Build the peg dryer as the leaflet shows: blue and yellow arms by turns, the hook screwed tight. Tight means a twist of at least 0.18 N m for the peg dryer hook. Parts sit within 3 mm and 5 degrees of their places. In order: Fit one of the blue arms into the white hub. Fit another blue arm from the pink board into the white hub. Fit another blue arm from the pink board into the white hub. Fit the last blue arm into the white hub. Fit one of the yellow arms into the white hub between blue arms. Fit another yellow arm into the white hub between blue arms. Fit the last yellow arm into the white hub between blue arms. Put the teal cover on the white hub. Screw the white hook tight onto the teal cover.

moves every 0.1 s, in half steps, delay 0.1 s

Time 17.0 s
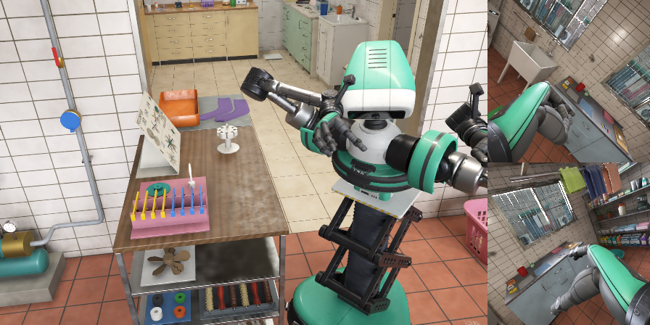C529 R563609468544536418418478447094t515492624i524598625m506602625r490540566l479539560e510606586 L630606430443523421419501559000t521456580i518454624m506456574r490460566l478461560e699650464

R504518502510488473500t500513500i500488500m500488500 Li500498501
R504516502511488470500t500512500i500488500m500488500 L496500501500502500500i499498501
R506514505509488469500t500513500i500489500m500488500 L493502505502506499500
R507512507510488466500t500514500i500489500m500488500 L488504511504514495500
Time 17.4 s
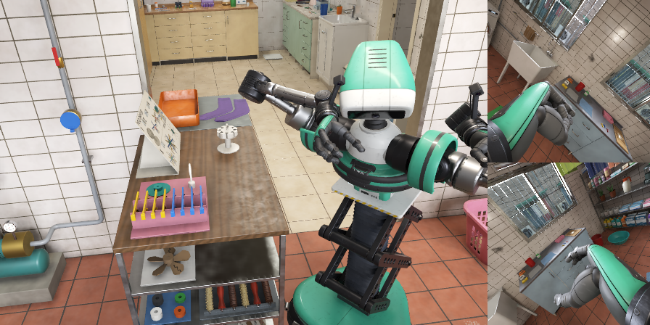C529 R565612468558531424421498439063t515507624i524583626m506587625r490540566l479539560e507610587 L629606430441523422420501560000t521456580i517453624m506456574r490460566l478461560e699650464

R507512510510488463500t500513500i500488500m500488500 L477508516506524491500
R506510508510488463500t500511500i500488500m501488500e487520509 L465510523508534487500
R504508509509488461500t500509500i500487500m501488500e488520511 L457514529508544484500
R505504511510488459500t500509500i500492500m500488500 L452516532509550481500
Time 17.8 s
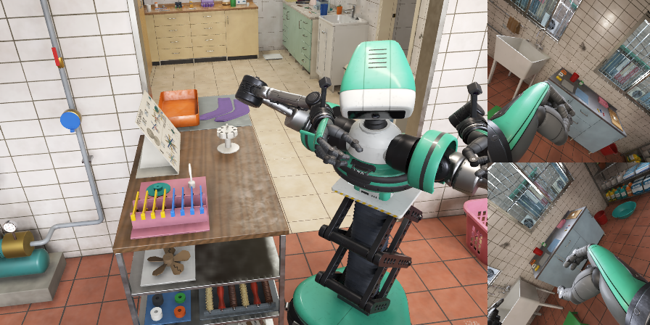C529 R566614470570519431429522433034t515521624i524568626m507572625r490540566l479539560e504615588 L622609435429532438435504576000t521456580i517452624m506456574r490460566l478461560e698653464

R504502512513490456500t500509500i500494500m500489500 L449518532506552481500
R502498513512490455500t500509500i500496500m500494500 L447518533505550479500
R499496513512490452500t500504500m500496500 L446520531502550479500
R498492514511490450500t500499500 L446518531502550479500
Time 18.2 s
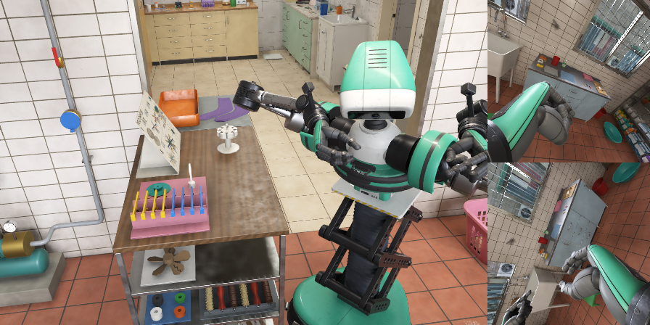C529 R567613473578501438445549432016t515531624i524562626m507562626r490540566l479539560e501621590 L611614442418546467466508594000t521456580i517452624m506456574r490460566l478461560e698656464

R495488513513492449500t500501500m500499500 L446518531500552480500
R492484513512492447500t500502500 L444518532498550480500
R488480514512492445500 L443518531495550479500
R483478514511494443500 L442518532493550480500
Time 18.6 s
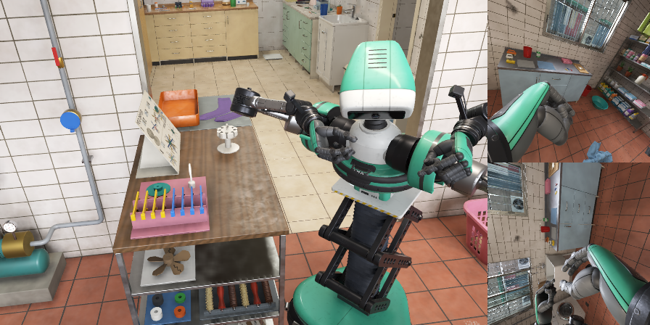C529 R566609476577477441471570435014t515532624i524561626m506561626r490540566l479539560e498628592 L600618450419558495502511599000t521456580i517452624m506456574r490460566l478461560e698654464

R480476514511496443500 L442518532492550481500
R475474513511496440500e492530516 L443520534490548483500
R469470512510496439500 L442520532487548482500
R464470511512496437500 L442520532486548483500
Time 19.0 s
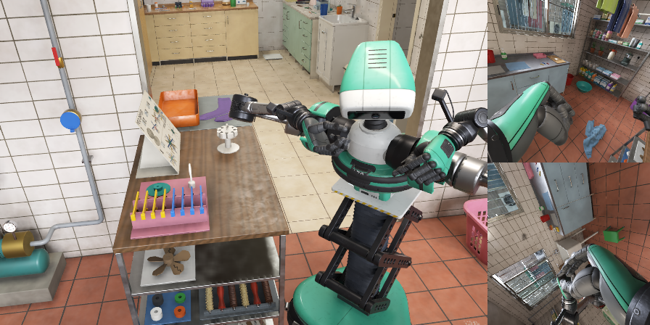C529 R560603479564451440505580441014t515532624i524561626m506561626r490540566l479539560e496634595 L589623457430569517537515592000t521456580i517452624m506456574r490460566l478461560e698647464

R459470512512496437500 L440518533485548486500
R452470512511498436500 L440520533483548487500
R447470511509500434500 L440520533482548488500
R441472510509500434500 L441520535481546491500e473434500
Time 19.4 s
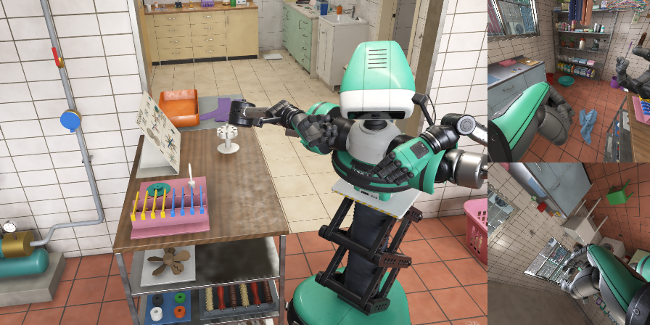C529 R549596481538433436542574447014t515532624i524561626m506561626r490540566l479539560e495641598 L577627465446579530567518572000t521456580i517452624m506456574r490460566l478461560e696632466

R435474509508502433500 L440520536480546492500e461438494
R428476510508502433500 L440522536480546492500
R424480510508502433500 L440522536479546495500
R418484509507504431500 L438522537479546498500
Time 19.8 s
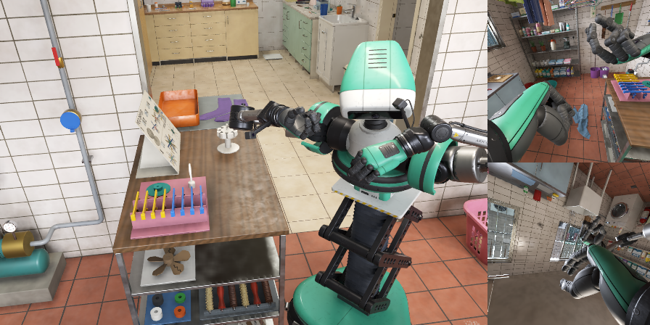C529 R534591482504428431572550451014t515532624i524561626m506561626r490540566l479539560e494646602 L566631473462586534587522544000t521456580i517452624m506456574r490460566l478461560e688620465

R415490512505504432500 L438522537478546501500
R411494512504506430500 L441522538478546501500
R409502514504506430500 L442522539478546504500
R408506516503508432500 L442524539479546505500
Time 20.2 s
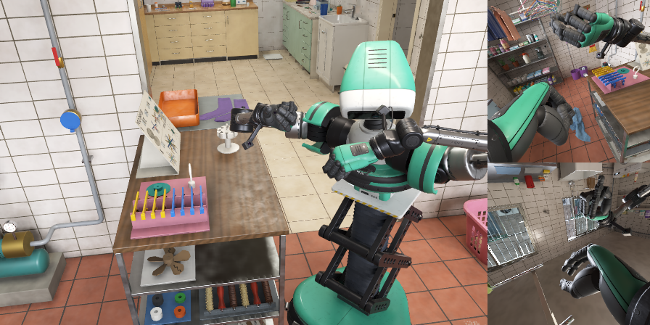C529 R514590485468438429586513450014t515532624i524561626m506561626r490540566l479539560e495650607 L555636480473591531596525509000t521456580i517452624m506456574r490460566l478461560e674613461

R405512519503508432500 L442524539480546507500
R405518522503510432500 L442524539481546508500
R405526522502510430500 L442524539481544511500
R407530525500512431500 L442524539482544513500e419526472
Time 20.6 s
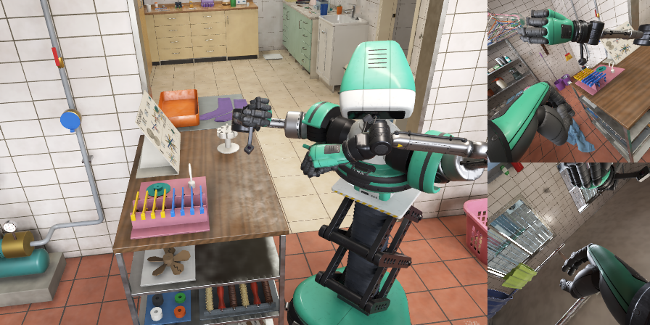C529 R494595489439462430579473446014t515532624i524561626m506561626r490540566l479539560e496652613 L543640488478594527592529475000t521456580i517452624m506456574r490460566l478461560e658613456

R409536528498512432500 L445524540482544513500e415532475
R413542533499514434500 L446524538485542513500
R417548535498514435500 L453520534488538514500
R421552537498516435500 L461516528492532513500
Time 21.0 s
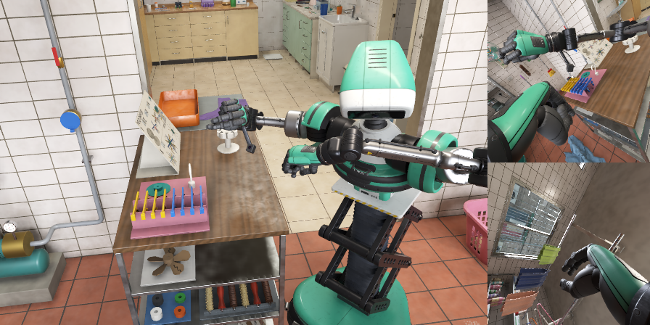C529 R475604495423495436554440440014t515532624i524561626m506561626r490540566l479539560e498653619 L532645495477594523577532446000t521456580i517452624m506456574r490460566l478461560e642619452

R426556538496518436500 L472512520494522509500
R431558542497518438500 L482506513497514507500
R438562544497518438500
R445564547496520439500
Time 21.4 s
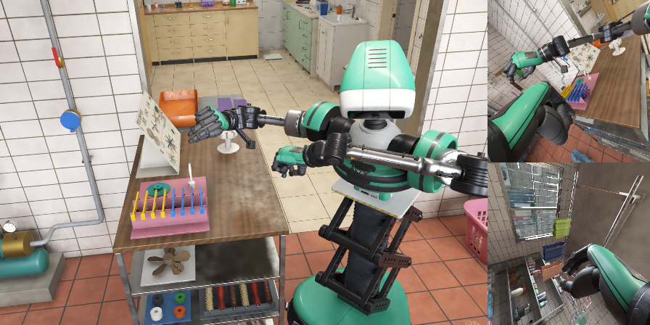C529 R460618504422529445515423438014t515532624i524561626m506561626r490540566l479539560e501653624 L528646498475594524568535436000t521456580i517452624m506456574r490460566l478461560e635622452

R451566548497520441500
R456566549496522444500 L500500500
R463568551498522445500
R470568551496522446500
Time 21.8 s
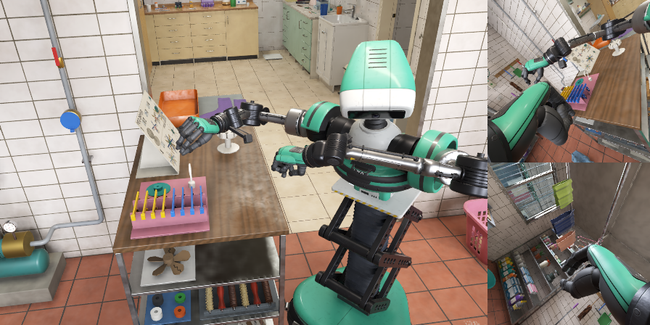C529 R451633514432557454475423441014t515532624i524561626m506561626r490540566l479539560e503652630 L528646498475594524569535436000t521456580i517452624m506456574r490460566l478461560e635622451

R476564552497522448500
R483564552497524448500
R487562551497524451500
R492560550498524452500
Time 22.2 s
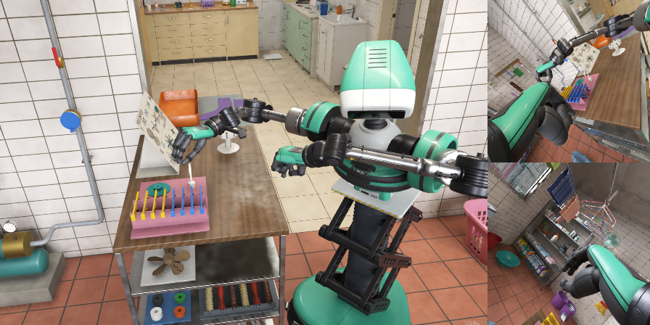C529 R448647524450578461440437450014t515532624i524561626m506561626r490540566l479539560e507651634 L528647498475594524569535436000t521456580i517452624m506456574r490460566l478461560e635622451

R496556550499522454500
R502554548499522457500
R505550548500524458500
R511548546500522458500
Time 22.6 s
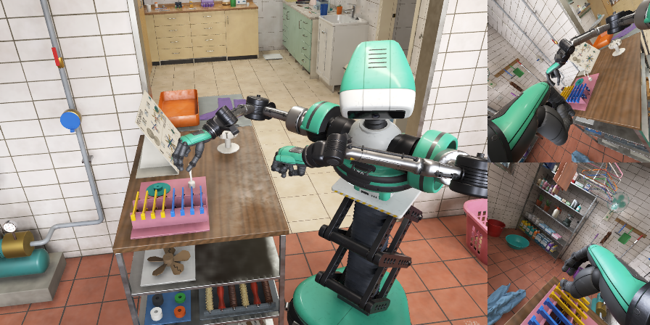C529 R449659534471589466417459462014t515532624i524561626m506561626r490540566l479539560e509649638 L528647498475594524569535436000t521456580i517452624m506456574r490460566l478461560e635622451

R513544545499522461500
R516542543500520463500
R516538540502520464500
R518534539501520467500
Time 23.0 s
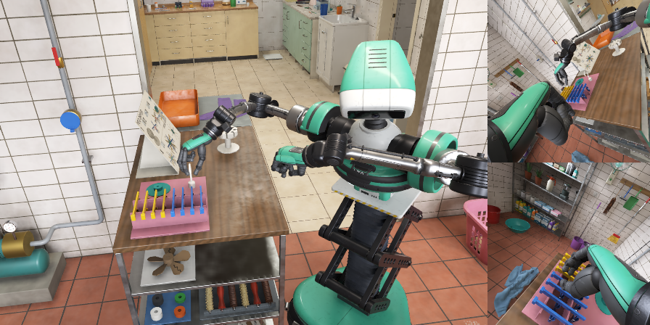C529 R452668543491594468405482476014t515532624i524561626m506561626r490540566l479539560e512648641 L528646498475594524569535436000t521456580i517452624m506456574r490460566l478461560e635622451

R521530536501518470500
R519532530501516474500
R511546519501510484500
R505556507
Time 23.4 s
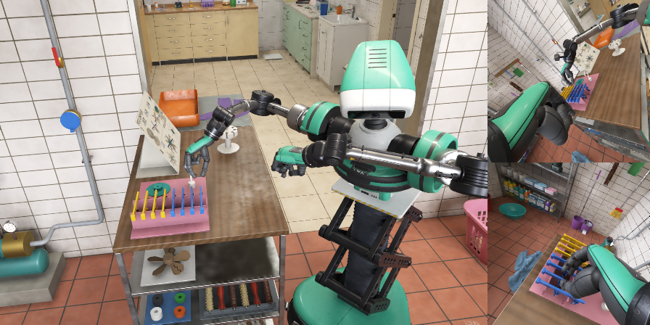C529 R456675549504595469401499486014t515532624i524561626m506561626r490540566l479539560e515646644 L528646498475594524569535436000t521456580i517452624m506456574r490460566l478461560e635622451

R501550502
R502532499
R500516500
R500504500
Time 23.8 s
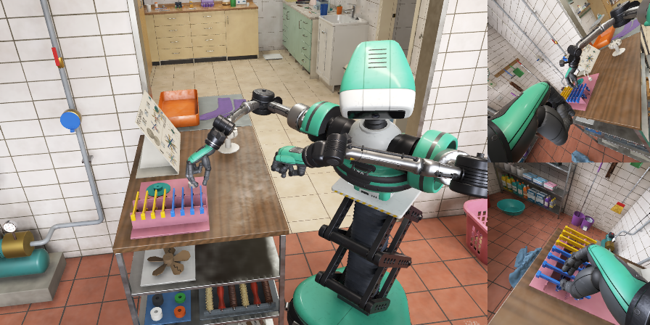C529 R456683549504595469401500486014t515532624i524561626m506561626r490540566l479539560e516646645 L528647498475594524569535436000t521456580i517452624m506456574r490460566l478461560e635622451

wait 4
R500498500
hold
R500498500
hold
hold
R502506499
R500514497
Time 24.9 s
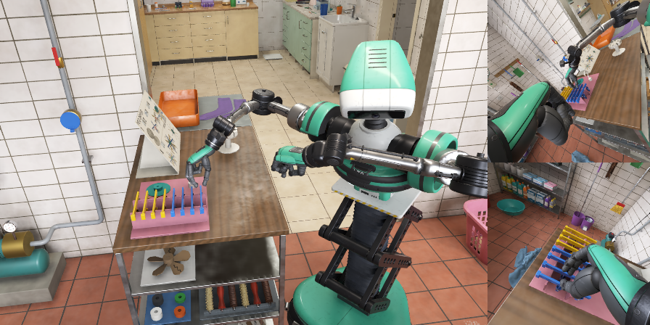C529 R456683549504595469401500486014t515532624i524561626m506561626r490540566l479539560e516646645 L528647498475594524569535436000t521456580i517452624m506456574r490460566l478461560e635622451

R500528497
R500540497
R500550497
R500552497
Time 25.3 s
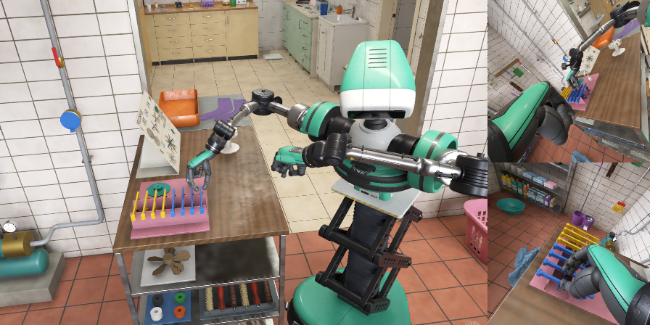C529 R456689548504595469401500486014t515532624i524561626m506561626r490540566l479539560e515646644 L528647498475594524569535436000t521456580i517452624m506456574r490460566l478461560e635622451

R500546497
R499534498
R500524500
R500514500
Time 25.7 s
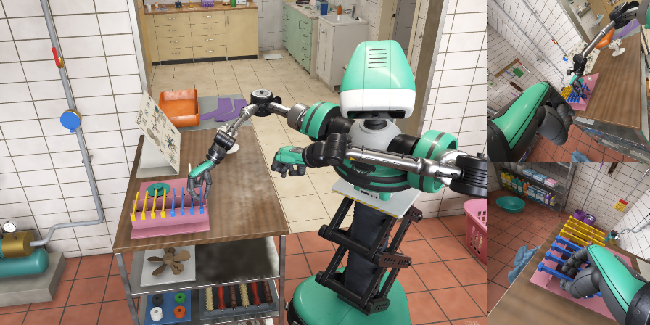C529 R456698548504595469401500486014t515532624i524561626m506561625r490540566l479539560e515647644 L528647498475594524569535436000t521456580i517452624m506456574r490460566l478461560e635622451

R501510502
hold
Rm500502500 L500500500
Rt500503500i500496500m500498500
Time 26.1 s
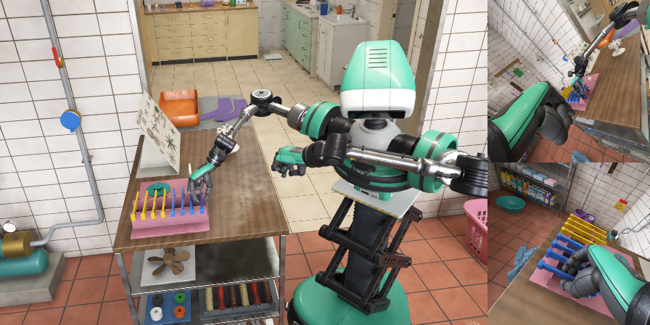C529 R456699548504595469401499486013t515532624i524561626m506560625r490540566l479539560e515647644 L528646498475594524569535436000t521456580i517452624m506456574r490460566l478461560e635622451

Rt500505500i500494500m500496500
Rt500505500i500494500
Rt500505500i500493499m500495500
Rt500505500i500498499m499500500
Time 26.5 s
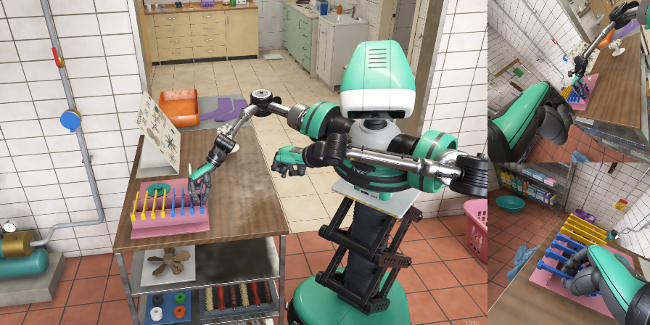C529 R456700548504595469401500486004t515537625i524556626m507556625r490540566l479539560e515647644 L528647498475594524569535436000t521456580i517452624m506456574r490460566l478461560e635622451

Rt500502499i499497499m500499500
Rt500506498i499496499m500498499r500500498l500500499
Rt501509496i498493498m500495498r500500497l501500497
Rt501511496i498492497m499494497
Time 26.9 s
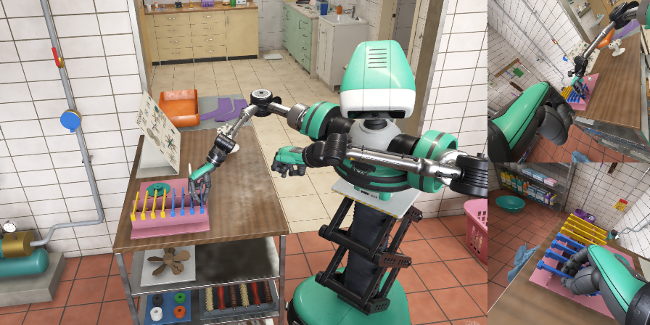C529 R456700548504595469401500486003t515538624i524555626m507556625r490540565l478539559e515647644 L528647498475594524569535436000t521456580i517452624m506456574r490460566l478461560e635622451

Rt501511496i498492497m499494497r500500497l501501497
Rr500500497l501500497
hold
Rr500500497l500500498
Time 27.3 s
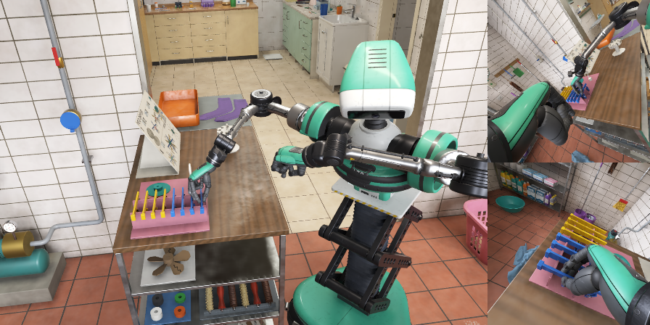C529 R456700548504595469401500486002t515539624i524555626m506556625r490540561l479539555e515647644 L528647498475594524569535436000t521456580i517452624m506456574r490460566l478461560e635622451

hold
R500494500r500501497l500500498
R500486500
R500470500r500501498l500501498
R500448500
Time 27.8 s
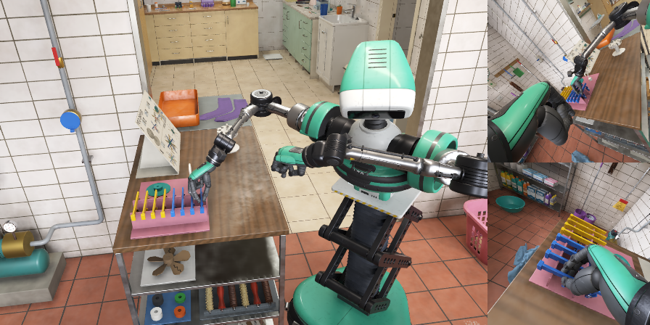C529 R456698548504595469401500486002t515538624i524555626m506555625r490540558l479539553e515646644 L528647498475594524569535436000t521456580i517452624m506456574r490460566l478461560e635622451

R502428503e502504503
R501410509r500501499l500501499
R505404521
R510410542
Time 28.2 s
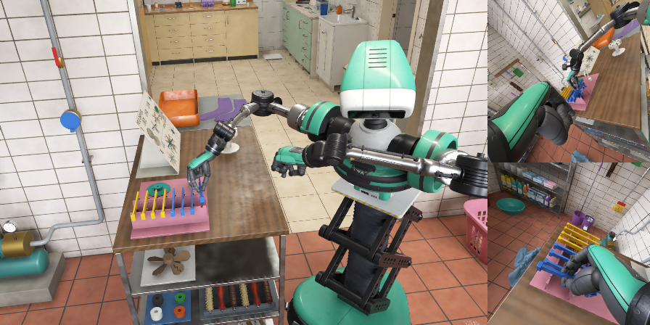C529 R456683549504595469401499486002t515538624i524554626m506555625r490541557l478541552e516646645 L528647498475594524569535436000t521456580i517452624m506456574r490460566l478461560e635622451

R515426566502502499500r499501499l500501499
R518442590500506500500
R520460611499512498500
R523474624500518500500
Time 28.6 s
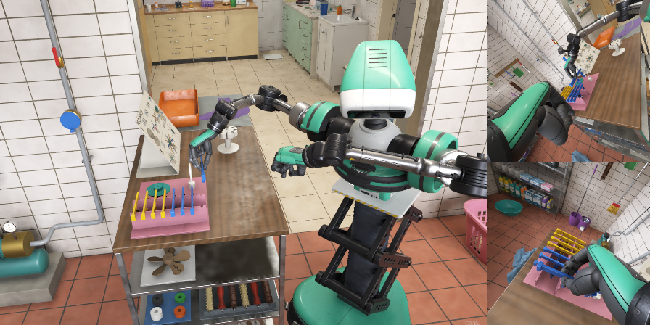C529 R459669563503595469401499489002t515538624i524554626m506555625r490542556l478542551e529641655 L528647498475594524569535436000t521456580i517452624m506456574r490460566l478461560e635622451

R521486632500524500500
R522494637500528500500e616496542
R521498640500530500500e614506532
R521498640502530499500e605514523
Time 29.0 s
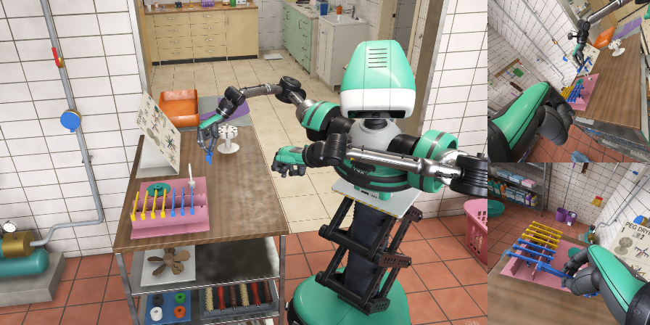C529 R463667590497595468400499507002t515538624i524554626m506555625r490542556l478542551e552640663 L528647498475594524569535436000t521456580i517452624m506456574r490460566l478461560e635622451

R520496641503530500500e589542518
R520496641503530500500e565580512
R520498641503530500500e545604505
R520498641502530499500e526608496
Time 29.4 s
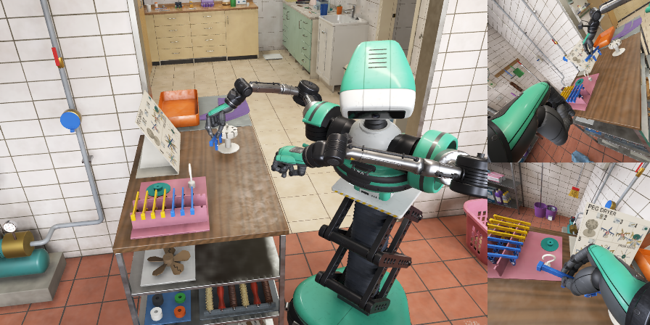C529 R467666619489595470404498528002t515538624i524554626m506555625r490542556l478542551e567654666 L528647498475594524569535436000t521456580i517452624m506456574r490460566l478461560e635622451

R520498638502530499500e512602489
R520498638503530500500e494598482 Le501496502
R519498639503530500500e482586478
R519498639503530500500e482562481
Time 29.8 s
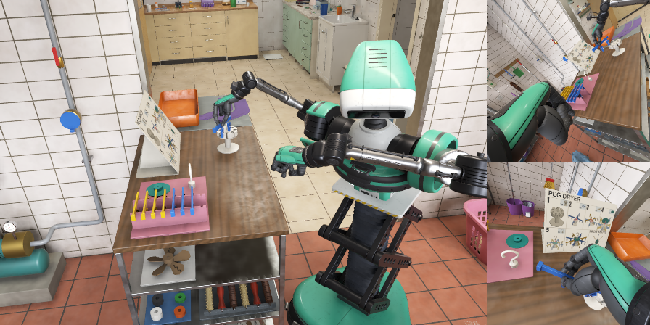C529 R472666648483595473412498547002t515538624i524554626m506555625r490542556l478542551e568674663 L528646498475594524569535436000t521456580i517452624m506456574r490460566l478461560e635622452

R519496639503530500500e482540486
R521496640503530500500e487520492
R526500632503528500500e485516493
R533506622504524499500e483522490
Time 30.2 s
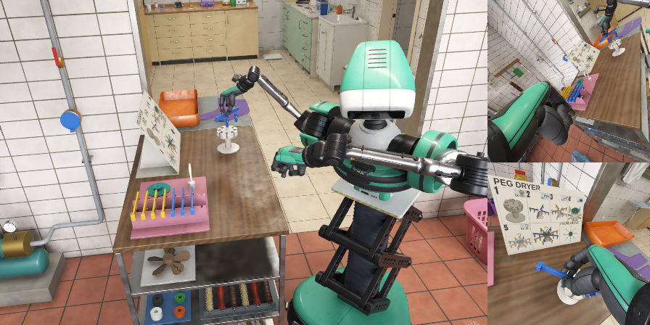C529 R476666676478595477423498564002t515538624i524554626m506555625r490542556l478542551e566680660 L528647498475594524569535436000t521456580i517452624m506456574r490460566l478461560e635622452

R541516606504516499500e477536482
R550526590503510500500e485540479
R554536572e496540478
R552546559e494544475
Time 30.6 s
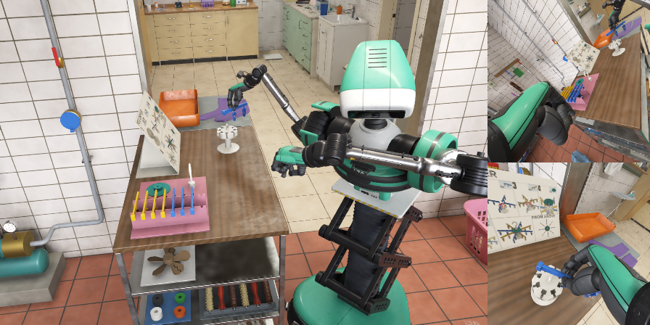C529 R485671696475595480430497571002t515538624i524554626m506555625r490542556l478542551e563688656 L528647498475594524569535436000t521456580i517452624m506456574r490460566l478461560e636622452

R540552542e478548469
R527558527e465552461
R516554516e465544461
R509544509e469534468
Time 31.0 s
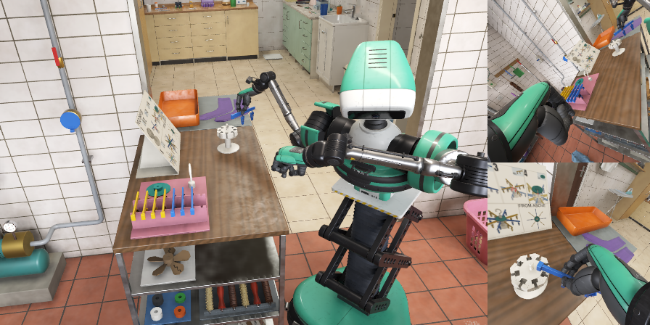C529 R492682704475595480430497572002t515538624i524554626m506555625r490542556l478542551e557698649 L528647498475594524569535436000t521456580i517452624m506456574r490460566l478461560e636622452

R506530505e479522478
R504516502e486512488
hold
hold
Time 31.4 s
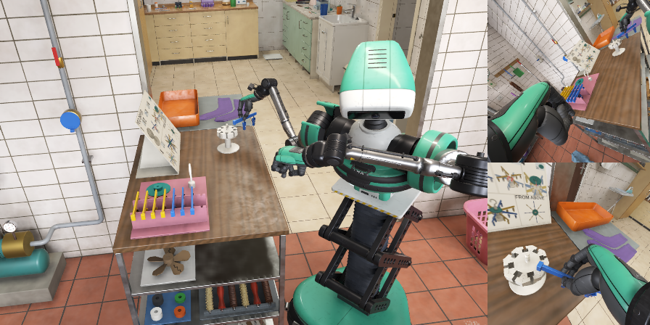C529 R493688705475595480430497572002t515538624i524554626m506555625r490542556l478542551e554701646 L528646498475594524569535436000t521456580i517452624m506456574r490460566l478461560e635622452

hold
R500468500
R500436500
R500418500
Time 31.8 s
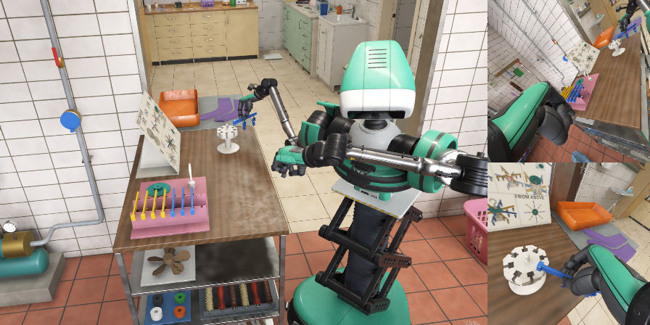C529 R493684705475595481430497572002t515538624i524554626m506555625r490542556l478542551e553697648 L528647498475594524569535436000t521456580i517452624m506456574r490460566l478461560e635622452

R500424500
R500450500
hold
hold
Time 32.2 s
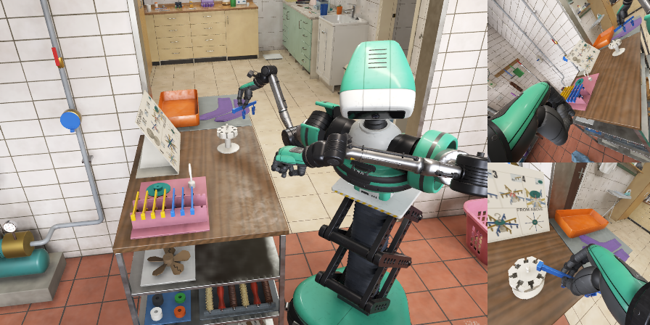C529 R493672705475595480430497572002t515538624i524554626m506555625r490542556l478542551e551691652 L528647498475594524569535436000t521456580i517452624m506456574r490460566l478461560e635622452

hold
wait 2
R501500502
hold
hold
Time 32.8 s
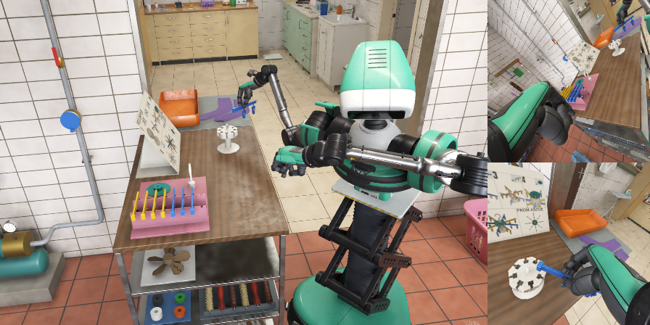C529 R493672705475595480430497572002t515538624i524554626m506555625r490542556l478542551e551691652 L528647498475594524569535436000t521456580i517452624m506456574r490460566l478461560e635622452

hold
R501498502500502500500
R503494505
R509484513500504500500e491490504
R517472520500504500500e489480508
R523460528503508500500e488472514
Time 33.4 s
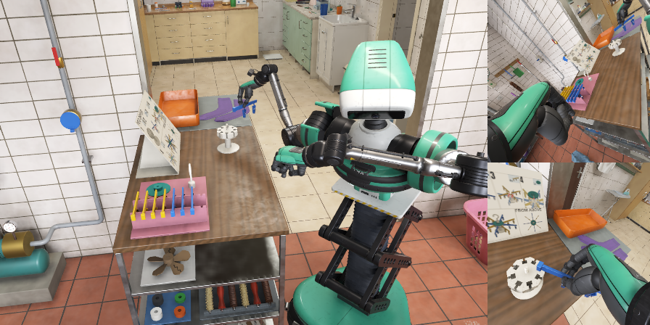C529 R494670707475595481432497573002t515538624i524554626m506555625r490542556l478542551e550689653 L528647498475594524569535436000t521456580i517452624m506456574r490460566l478461560e635622452

R530452535503510500500e490464517
R536446540503510500500e490456520
R540438542501512502500e488448521
R546436543503512500500e490446520
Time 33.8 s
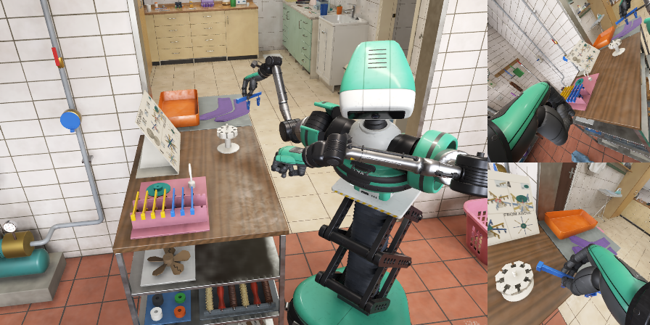C529 R501660714473595483436495577002t515538624i524554626m506555625r490542556l478542551e547680657 L528646498475594524569535436000t521456580i517452624m506456574r490460566l478461560e636622452

R549436541503514500500e488444518
R551434540503514500500e489440515
R551436537503514500500e494438516
R556436536503512500500e504440516
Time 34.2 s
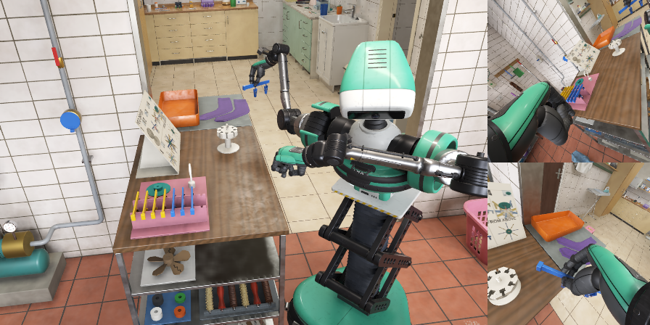C529 R510648723471595487444494582002t515538624i524554626m506555625r490542556l478542551e545668661 L528646498475594524569535436000t521456580i517452624m506456574r490460566l478461560e636622452

R557438535504514502500e512440513 Le498496501
R559440534506514501500e508440511
R554450530506512501500e502446506
R546458526506510501500e495448503
